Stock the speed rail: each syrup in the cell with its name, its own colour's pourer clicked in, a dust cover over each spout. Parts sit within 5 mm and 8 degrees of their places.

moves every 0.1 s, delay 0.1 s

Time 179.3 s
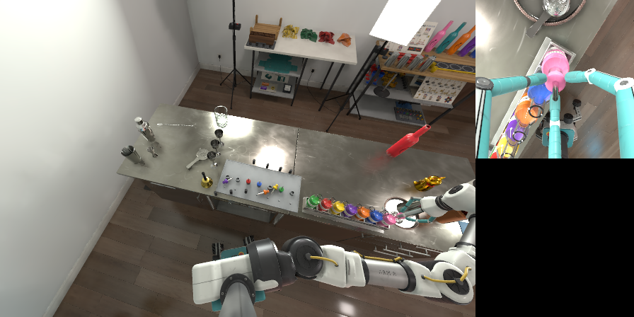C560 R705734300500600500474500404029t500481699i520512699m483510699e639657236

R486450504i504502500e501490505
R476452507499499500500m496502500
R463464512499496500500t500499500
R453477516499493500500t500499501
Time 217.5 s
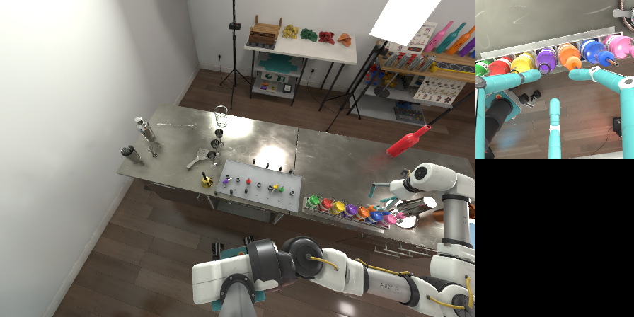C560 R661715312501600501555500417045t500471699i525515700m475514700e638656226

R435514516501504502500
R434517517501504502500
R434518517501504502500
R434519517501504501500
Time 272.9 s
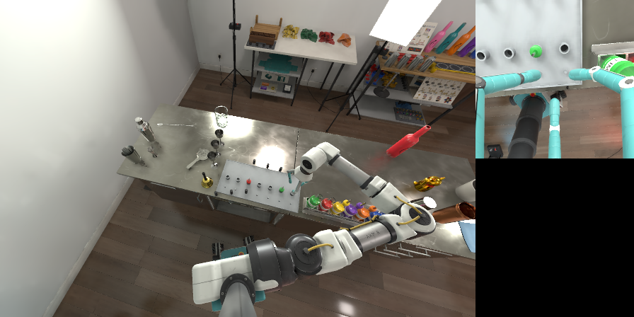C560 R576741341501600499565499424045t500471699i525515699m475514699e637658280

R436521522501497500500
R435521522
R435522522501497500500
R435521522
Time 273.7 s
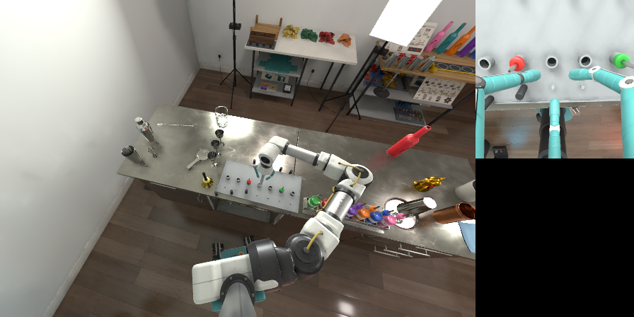C560 R534757357500600499569499428045t500471699i525515699m475514699e612668320

R458514514
R475508507
hold
hold
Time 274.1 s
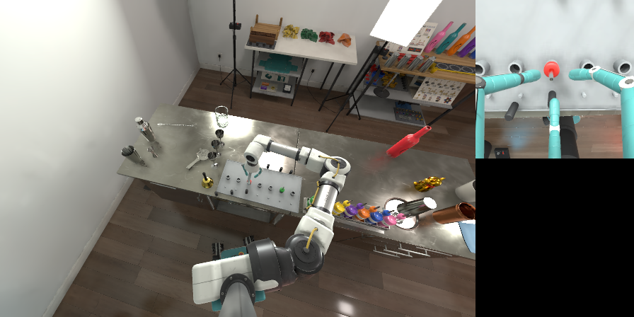C560 R519762362501600499570499429045t500471699i525515699m475514699e599672329

R499499499500499501500
hold
hold
hold
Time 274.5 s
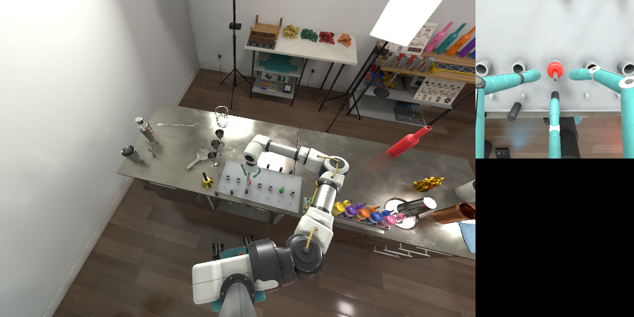C560 R518762363500600499571500429045t500471699i525515699m475514699e599673330

R500507499
R500516499
R500525498501500499500
R500528498
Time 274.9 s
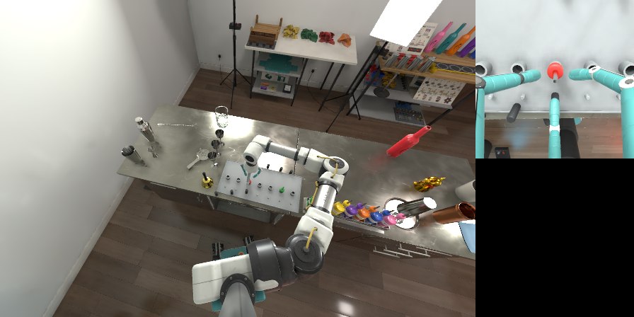C560 R518765363500600499571500429045t500471699i525515699m475514699e599674330

R500528498
R499526499
R499522499
R499517499
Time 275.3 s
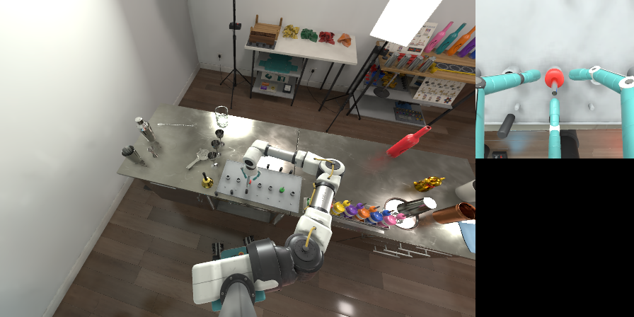C560 R519774363501600500571500429045t500471699i525515699m475514699e597678329

R499510498
hold
hold
hold
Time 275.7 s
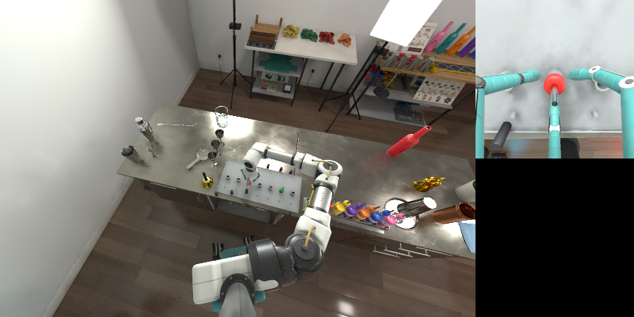C560 R519779363500600500571500429045t500471699i525515699m475514699e596680329

Rt500501500i498499500m502499500
Rt500504500i496498500m504498500
Rm504498500
Rt500504500i496498500m504498500
Rt500504500i497498500m504498500
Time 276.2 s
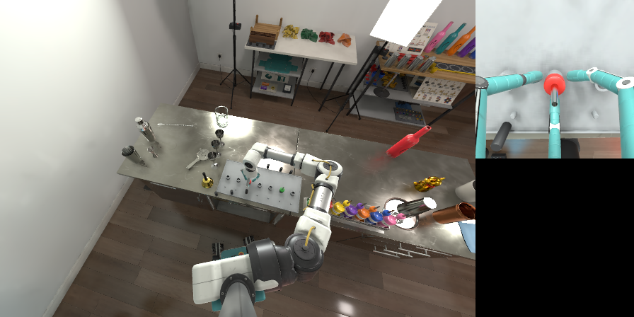C560 R519779363500600500571500429037t500475699i522513699m479512699e596680329

Ri497498500m504498500
Rt500503500i497498500m504498500
Rt500503500i497498500m504498500
Rt500503500i497498500m504498500
Rt500499500i499500500m501499500
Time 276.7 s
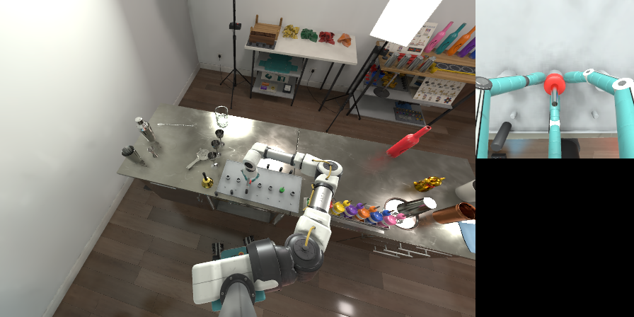C560 R519779363500600500571500429027t500480699i518510699m484510700e596680329

Rt500507498i490494497m510494496
Rt500515495i481489492m520488492
R500497499t500520493i475485489m526485489
R500487499m525486489
R501474498
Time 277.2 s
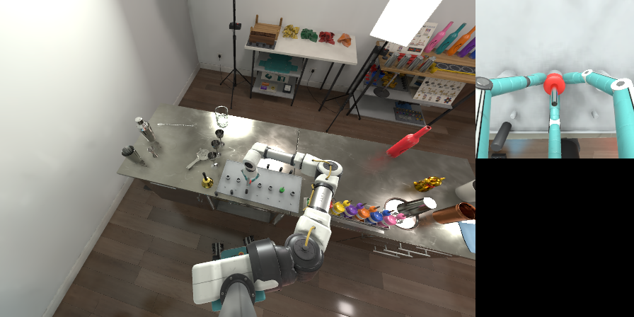C560 R519779363500600500571500429024t500481698i516509699m485509699e596680329

R505458497
R512447494m524485489
R523444489
R535448484t500512497i484490494m516490494
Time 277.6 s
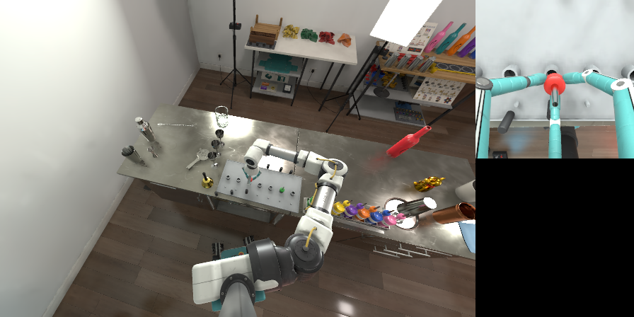C560 R520768362500600501571500429023t500481698i516509699m486509699e600675328

R545457480t500513496i483489493m518489493
R553467477t500514496i481488493m519488492
R557474476t500515495i480488492m520487491
R559478475t500517495i479487491m521487491
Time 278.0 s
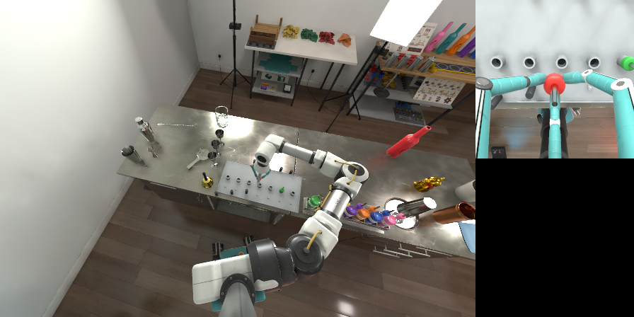C560 R534752357500600501571501429024t500481698i516509699m485509699e614667319

R559479475
R559480475
R559480475
R559480475499501500500
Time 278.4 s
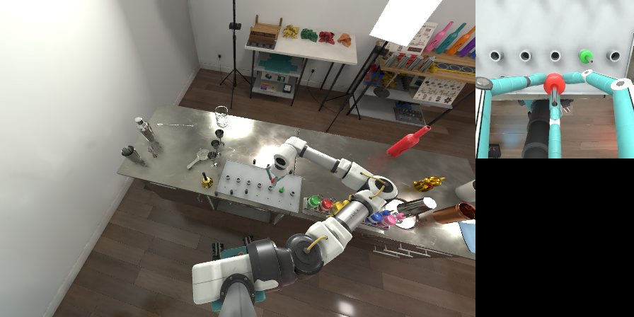C560 R554746349500600501571501429023t500481698i516509699m485509699e628662301

R559480475
R559480475
R559480475
R559480475
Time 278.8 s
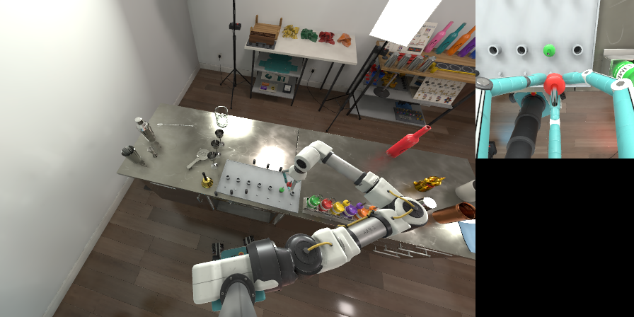C560 R574739341500600500570501429023t500481698i516509699m485509699e638658280

R559480475e511490435
R559480475e507493436
R560480475e503497440
R560480475
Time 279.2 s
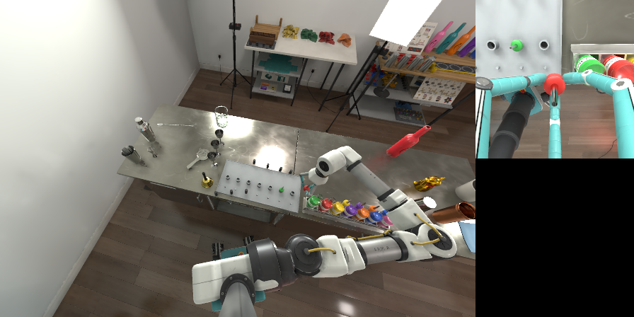C560 R594733333500600500570500429023t500481698i516509699m485509699e641654258

R559481475
R556482476
R548487479
R539493483
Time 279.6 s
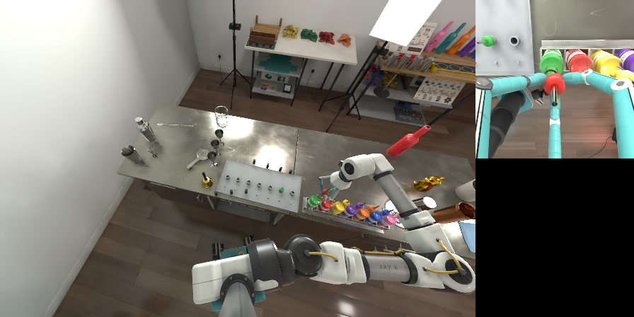C560 R615727326500600500570500429023t500481698i516509699m485509699e641652240

R526505488
R515513493e498501491
R507513497e500503496
hold
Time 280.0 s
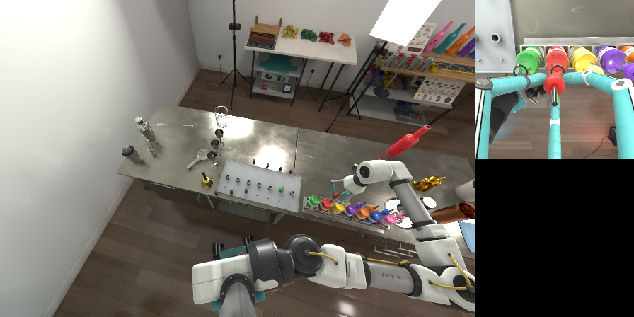C560 R625727321500600500570500429023t500481698i516509699m485509699e640651233

hold
hold
hold
hold
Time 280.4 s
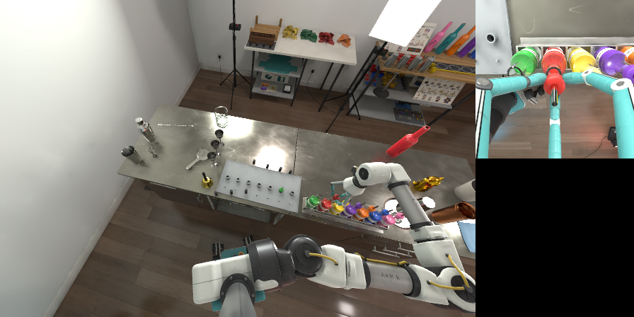C560 R626730321500600500570500429023t500481698i516509699m485509699e640653233

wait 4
R498505500e500508503
R497511501
R497515500
R498515500
